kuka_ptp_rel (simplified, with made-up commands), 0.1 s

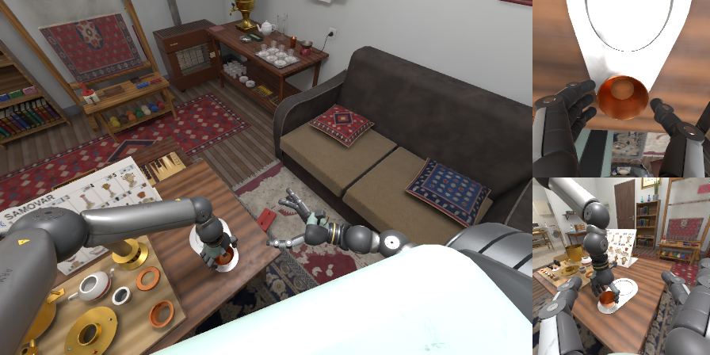R joints -36 34 5 117 -38 23 106, 377 -154 287, 58 81 -8, 82 -58 0, 118, tips 0 -69 145, 23 102 129, 0 67 147, -23 102 129. L joints 66 13 -115 82 -57 -19 -92, 421 46 60, 0 0 -100, 33 -94 0, 84, tips 0 53 145, 23 -45 146, 0 -49 147, -23 -45 147. Torso joints 899. Base. Head -19 53. Camera 121 -29 876, 57 -20 -79, -33 -94 0

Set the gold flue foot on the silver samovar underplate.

L: PTP_REL {A1 2.30, A2 1.90, A3 1.23, A4 3.99, A5 -2.50, A6 0.46, A7 1.93}
L: GRIP(92.8)
